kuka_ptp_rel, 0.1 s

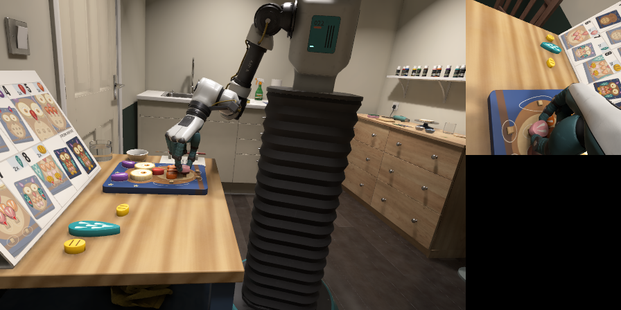R joints -14 19 118 1 -70 30, 373 -335 50, 1 0 -100, 94 -34 1, 11, tips 15 30 124, 15 66 125, 7 45 63, -11 43 56, -22 42 51. Torso joints 454. Base. Camera 1055 -88 305, -95 -16 -28, -20 98 9

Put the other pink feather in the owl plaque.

PTP_REL {A1 -0.26, A2 0.33, A3 -0.35, A4 1.07, A5 1.06, A6 -1.24}
GRIP(0.0)
